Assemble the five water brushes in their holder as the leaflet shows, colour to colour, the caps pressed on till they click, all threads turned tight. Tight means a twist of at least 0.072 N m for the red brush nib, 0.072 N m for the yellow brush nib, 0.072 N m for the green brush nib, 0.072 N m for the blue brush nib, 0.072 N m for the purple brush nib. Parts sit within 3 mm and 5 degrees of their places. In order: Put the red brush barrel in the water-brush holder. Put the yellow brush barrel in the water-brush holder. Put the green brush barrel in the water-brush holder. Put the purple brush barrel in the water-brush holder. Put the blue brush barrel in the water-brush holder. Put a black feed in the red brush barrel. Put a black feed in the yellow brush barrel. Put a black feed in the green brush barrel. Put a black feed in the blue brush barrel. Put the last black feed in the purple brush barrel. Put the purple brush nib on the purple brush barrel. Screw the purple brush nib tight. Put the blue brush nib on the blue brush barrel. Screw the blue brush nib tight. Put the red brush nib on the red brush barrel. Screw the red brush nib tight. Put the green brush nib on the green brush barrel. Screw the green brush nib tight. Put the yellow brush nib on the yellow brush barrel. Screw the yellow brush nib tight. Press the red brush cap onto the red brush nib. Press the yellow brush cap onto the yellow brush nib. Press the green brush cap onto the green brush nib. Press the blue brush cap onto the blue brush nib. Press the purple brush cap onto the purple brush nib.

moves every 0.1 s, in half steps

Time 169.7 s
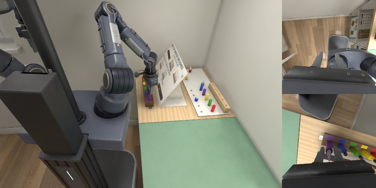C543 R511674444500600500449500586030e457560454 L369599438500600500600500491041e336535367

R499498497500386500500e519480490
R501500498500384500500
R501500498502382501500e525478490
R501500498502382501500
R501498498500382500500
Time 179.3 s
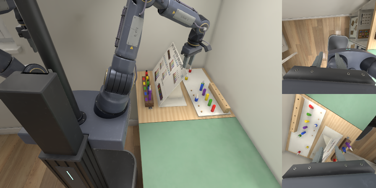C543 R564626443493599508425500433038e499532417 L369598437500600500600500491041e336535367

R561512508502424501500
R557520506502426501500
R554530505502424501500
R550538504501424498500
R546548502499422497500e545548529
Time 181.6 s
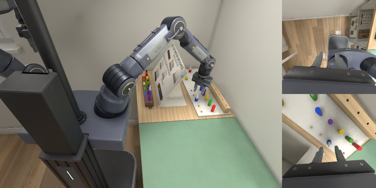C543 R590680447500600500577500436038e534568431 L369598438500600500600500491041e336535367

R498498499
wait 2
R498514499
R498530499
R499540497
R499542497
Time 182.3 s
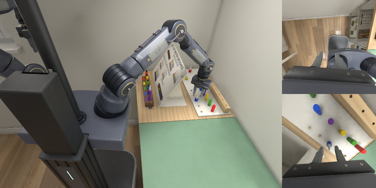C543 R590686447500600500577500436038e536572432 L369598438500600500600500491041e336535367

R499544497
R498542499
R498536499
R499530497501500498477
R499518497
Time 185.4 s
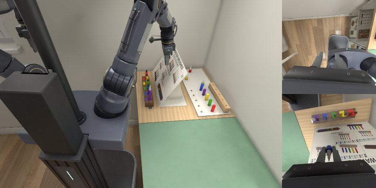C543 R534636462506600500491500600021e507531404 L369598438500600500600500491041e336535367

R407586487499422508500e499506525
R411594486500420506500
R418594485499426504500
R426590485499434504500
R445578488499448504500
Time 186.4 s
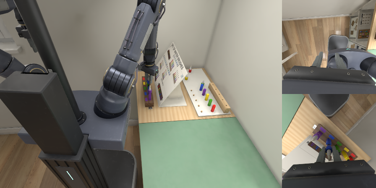C543 R509666458500600500424500565021e509539421 L369598438500600500600500491041e336535367

hold
hold
R501500498
hold
R501500498
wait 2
R500502500500470500500
R502506501500438500500
R503512499500424500500
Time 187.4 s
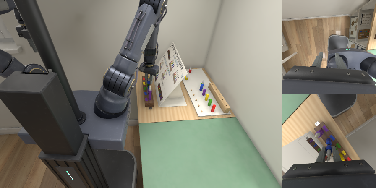C543 R510668459500600500408500540021e511540421 L369598438500600500600500491041e336535367

R501514498500426500500e530516499
R499516497500450500500e529518502
R499520497500474500500e522518508
R501522498e515518512
R501520498502504501500e508514512
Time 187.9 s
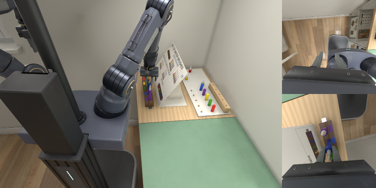C543 R510673458500600500400500510021e517544423 L369598438500600500600500491041e336535367

R501512498502534501500
R501510498500568500500
R501510498500594500500
R501510498500612500500
R501510498500620500500
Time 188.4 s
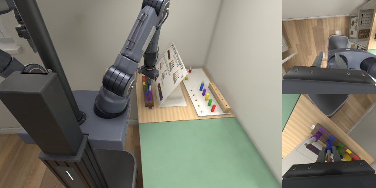C543 R510673458499600500432499574021e514543425 L369599437500600500600500491041e336535367

R501510498500620500500
R501510496498622499500
R500510496498620499500
R501510496498622499500e457500531
R501506498500622500500e457500529
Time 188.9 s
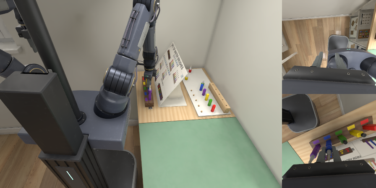C543 R510673458500600500534500594021e504542430 L369598438500600500600500491041e336535367

R499506497500618500500
R499506497500620500500
R501506498500622500500
R500506500500620500500
R500506500500620500500
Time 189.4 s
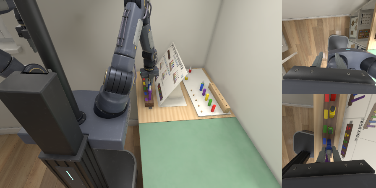C543 R510673458500600500597500525021e495541435 L369598437500600500600500491041e336535367

R500506500500620500500
R501506498500622500500e457512524
R501506498501618498500
R500506500501622498500
R500506500500620500500
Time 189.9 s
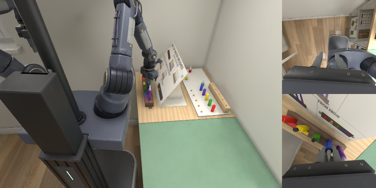C543 R509674458500600500559500419021e484543440 L369598437500600500600500491041e336535367

R503506499500620500500
R503506499500622500500
R501506498499622497500
R500506500499620497500e439532531
R501506498500620500500
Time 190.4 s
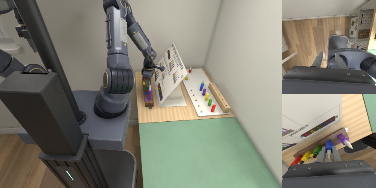C543 R509674458500600500457500410021e471548446 L369598438500600500600500491041e336535367

R503506499500620500500
R501506498500620500500
R501506498498620499500e450540524
R501506498498622499500
R501506498500620500500
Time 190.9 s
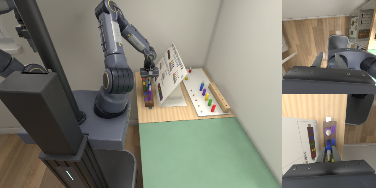C543 R510674458500600500400500497021e459556451 L369598438500600500600500491041e336535367

R501506498500618500500e466536517
R501506498500618500500
R501508498500620500500e467540515
R501506498500618500500e462546516
R501506498498600499500
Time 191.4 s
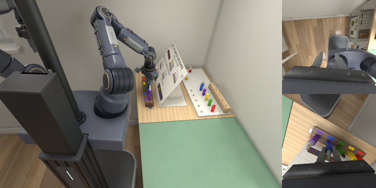C543 R510674458499600500447499585021e451565455 L369598438500600500600500491041e336535367

R501506498498580499500
R501506498500546500500
hold
hold
R501506498500500500510
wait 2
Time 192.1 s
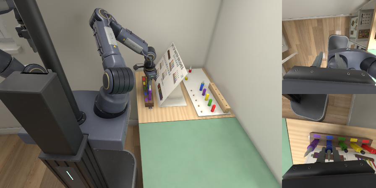C543 R510674458499600500473500596021e449567455 L369598438500600500600500491041e336535367

hold
hold
hold
R501498498500496500500
R501498498500468500500
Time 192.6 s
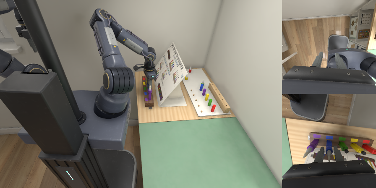C543 R510675458499600500472500596031e449568456 L369598438500600500600500491041e336535367

R500498500500434500500e505490498
R498498499500404500500
R499498497500388500500e518478492
R501500498502382501500
R501500498502380501500e527472491
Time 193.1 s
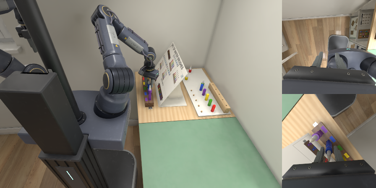C543 R510675458500600500409500542031e453563454 L369599438500600500600500491041e336535367

R501498498500382500500
R499498497500382500500
R499498497500382500500e533470487
R501498498500380500500
R501498498500380500500
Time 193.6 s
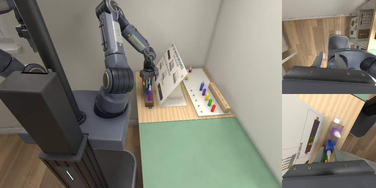C543 R510674458500600499421500439031e461555451 L369598438500600500600500491041e336535367

R501498498502382501500e543470482
R500498496500380500500
R499498497500382500500
R501498498500380500500
R501498498500382500500
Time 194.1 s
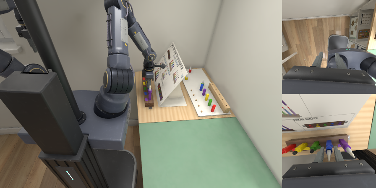C543 R509674458500600500516500401031e474547445 L369598438500600500600500491041e336535367

R501498498500378500500
R501498498500380500500
R501498498500384500500e540490483
R501498498500382500500
R501498498500380500500
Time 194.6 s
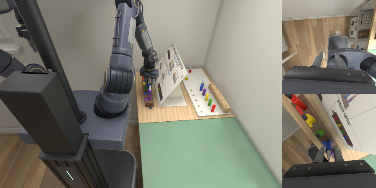C543 R510674458500600500591500459031e486543440 L369598438500600500600500491041e336535367

R501498498500380500500
R501498498500382500500
R501498498500384500500
R501498498500382500500
R501500498500382500500
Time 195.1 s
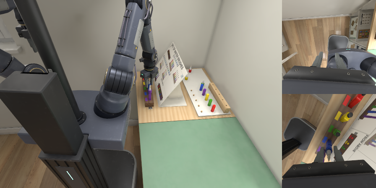C543 R510674458500600500571500571031e498542434 L369598438500600500600500491041e336535367

R501498498500382500500e529502485
R501498498500386500500
R500496500500402500500
R501496498500422500484
R499498497500458500500
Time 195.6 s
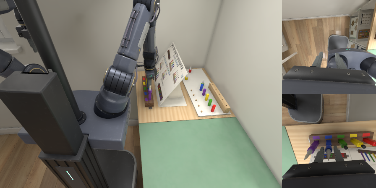C543 R510673458500600500484500599031e505542430 L369598438500600500600500491041e336535367

R499502497
R499502497502498501500
hold
hold
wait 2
R500498500500500500490
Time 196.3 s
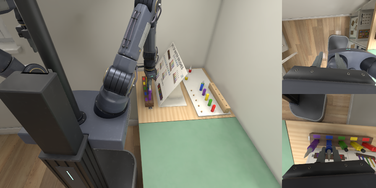C543 R510674458500600500477500597021e506542430 L369598438500600500600500491041e336535367

hold
hold
hold
R499500497500534500500
R499500497500570500500
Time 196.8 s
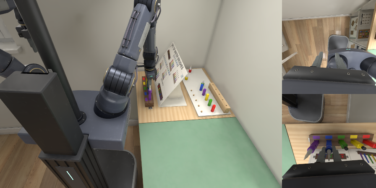C543 R510674458500600500494500600021e505542430 L369598438500600500600500491041e336535367

R499500497500598500500
R499500497500610500500
R499500497500616500500e458500521
R499500497500616500500
R499500497500620500500
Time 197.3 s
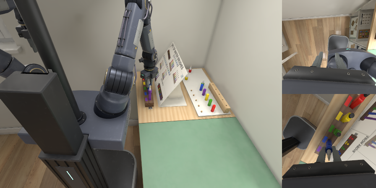C543 R510674458500600500582500557021e496542435 L369598438500600500600500491041e336535367

R500500500500618500500
R500500500500618500500
R500500500500616500500
R500500500500620500500
R501500498500620500500e451510522
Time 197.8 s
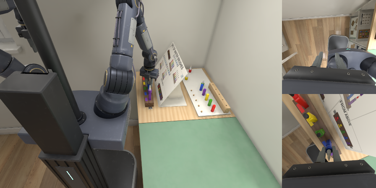C543 R510674458500600499589500454021e486543440 L369598438500600500600500491041e336535367

R501500498501618498500
R501500498501620498500
R500500500501618498500
R500500500500620500500
R501500498500616500500e447526523
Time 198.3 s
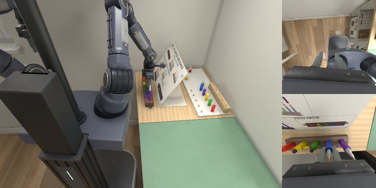C543 R509674458499600500499500400021e473548446 L369598438500600500600500491041e336535367

R501500498501618498500
R501500498501618498500
R501500498500620500500
R501500498500618500500
R501500498498618499500e456536520
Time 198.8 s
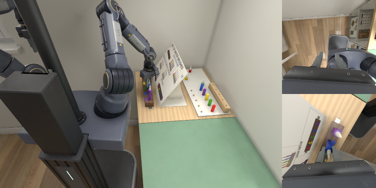C543 R509674458500600500412500453021e461555451 L369598438500600500600500491041e336535367

R501500496500616500500
R501500496500620500500e465534515
R501500496500620500500
R501500498498618499500
R501500498498620499500e471532510
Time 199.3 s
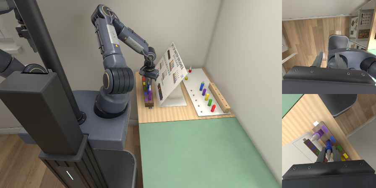C543 R510674459500600500418500557021e452563454 L369598438500600500600500491041e336535367

R501500496500616500500
R500500496500598500500
R500500496500578500510e485518505
R501500498500548500500
R501500498500520500500
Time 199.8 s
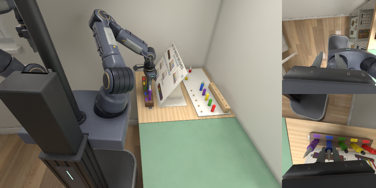C543 R510674458500600500474500596021e448569456 L369598438500600500600500491041e336535367

hold
hold
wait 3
R501498498
hold
hold
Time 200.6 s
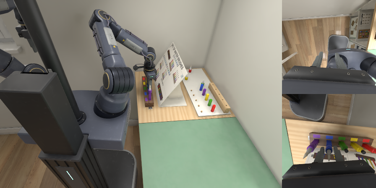C543 R510674458500600500475500597031e448569456 L369598438500600500600500491041e336535367

hold
R501498498500466500500
R501500498500430500500
R501500498500402500500e515482495
R499500497500388500500
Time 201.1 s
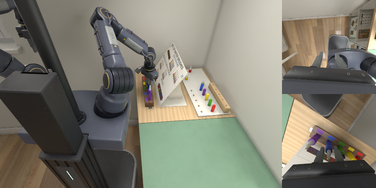C543 R510674458500600500428500569031e450566455 L369599438500600500600500491041e336535367

R499498497500382500500
R499498497500382500500e524474492
R501498498500380500500
R501500498500380500500
R500500500500378500500e533472487
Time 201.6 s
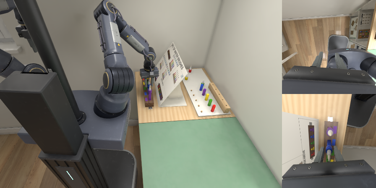C543 R510674458500600500402500478031e457558452 L369598438500600500600500491041e336535367

R501498498500382500500
R499498497500382500500
R499498497499380502500e542470484
R499498497499380502500
R501498498500380500500
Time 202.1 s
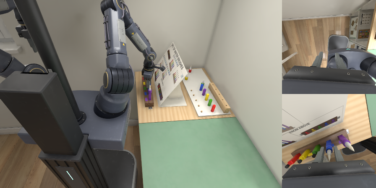C543 R509674458500600500485500401031e468551448 L369598438500600500600500491041e336535367

R501500496500380500500e548474480
R501500496500380500500
R501498498500380500500
R501498498500380500500
R501498498500382500500e544488480
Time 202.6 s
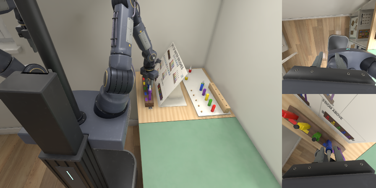C543 R510674458501600500582499442031e481545442 L369598438500600500600500491041e336535367

R501498498500382500500
R499500497500382500500
R501500498500384500500
R501498498499380502500
R503498499500380500500e536496484
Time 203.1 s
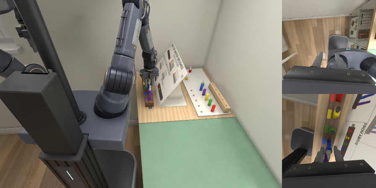C543 R510674458500600500588500547031e493542437 L369598438500600500600500491041e336535367

R501500498500382500500
R499500497500382500500
R501498498500382500500
R501498498500384500500
R500496500500400500500
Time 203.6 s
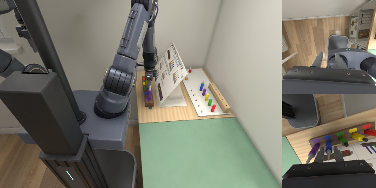C543 R510674458500600500512500599031e502542432 L369598438500600500600500491041e336535367

R500496500500422500484e517500489
R501498498500456500500
R499502497
hold
hold
R499500497
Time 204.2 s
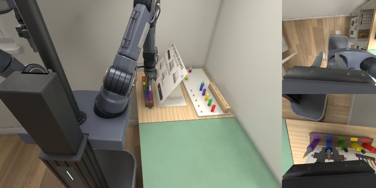C543 R510674458500600500475500597021e505542431 L369598438500600500600500491041e336535367

hold
R499500497500500500490
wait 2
R499500497500532500500
R499500497500568500500
R499500497500594500500
R499500497500608500500
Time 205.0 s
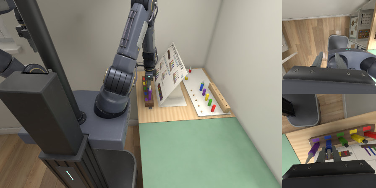C543 R510674458500600500516500599021e501542433 L369598438500600500600500491041e336535367

R499500497500616500500
R498500499502616501500e464502521
R498500499502614501500
R500500500500616500500
R500500500500618500500
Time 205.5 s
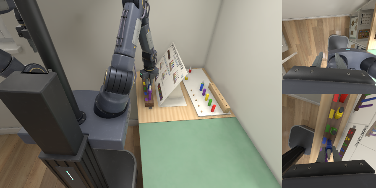C543 R510674458500600500595500533021e492542437 L369598438500600500600500491041e336535367

R500500500500614500500
R501500498502614501500e459510519
R500502500502614501500
R500500500501616498500
R500500500499616497500
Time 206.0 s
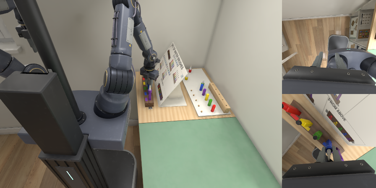C543 R510674458500600500575500434021e481545443 L369598438500600500600500491041e336535367

R500502500500616500500
R501500498500614500500
R501500498501618498500
R501502498501618498500e447530523
R501502498500614500500
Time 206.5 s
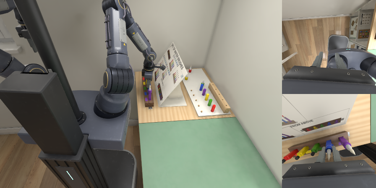C543 R509675458500600500478500402021e468551448 L369598438500600500600500491041e336535367

R501500498498614499500
R501502496498616499500
R501502496501616498500e460534517
R501502496501616498500
R501502496498616499500
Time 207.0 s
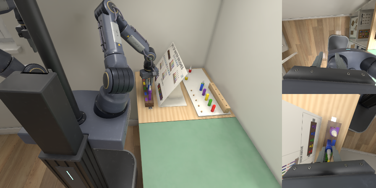C543 R510675459500600500404500472021e457559453 L369598438500600500600500491041e336535367

R501502496498614499500e470532512
R501500496500614500500
R501500496500602500500e475528510
R501500496500588500500
R500500496498568499500
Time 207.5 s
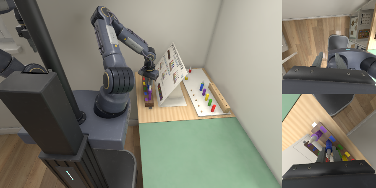C543 R510675459500600500422500562021e451565455 L369598438500600500600500491041e336535367

R500500496498552499500
R499500497500540500500
R499500497499528502500
R501500498499514502500
hold
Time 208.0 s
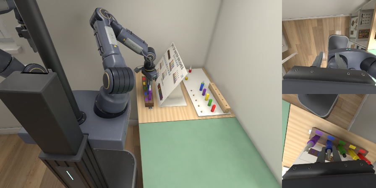C543 R510675458500600500446500584021e449567455 L369598438500600500600500491041e336535367

hold
R499500497500500500500
hold
R499500497500506500500
R501500498500518500500e495510502
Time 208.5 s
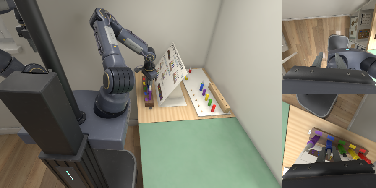C543 R510675458500600500447500585021e449567455 L369598438500600500600500491041e336535367

R501500498499526502500
R501500498499524502500
R499500497500518500500
hold
hold
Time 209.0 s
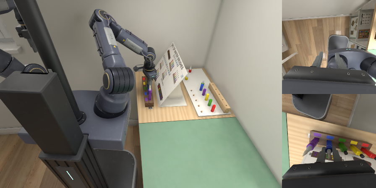C543 R510675458500600500463500593021e448569456 L369598438500600500600500491041e336535367

hold
R501500498499502502510
hold
R499500497502500501500
hold
hold
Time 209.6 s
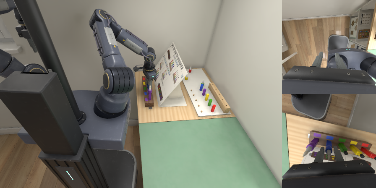C543 R510675458500600500463500593031e448568456 L369598438500600500600500491041e336535367

hold
R501498498500484500500
R501498498500456500500e504496500
R501500498500426500500
R501500498500406500500
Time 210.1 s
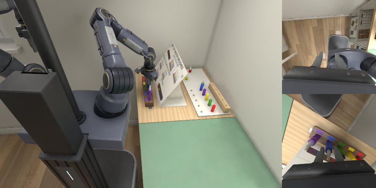C543 R510675458500600500431500572031e449567456 L369598438500600500600500491041e336535367

R503498499500400500500e517480494
R501498498500394500500
R501498498500394500500
R499498497500394500500e522478491
R499500497500396500500
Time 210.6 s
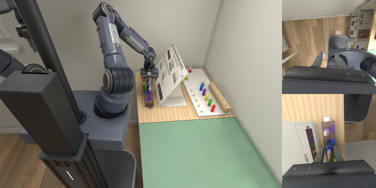C543 R510675458500600500401500486031e455561453 L369598438500600500600500491041e336535367

R499500497500392500500
R501498498500392500500
R501498498500392500500e535474487
R501500498500394500500
R500500496500396500500
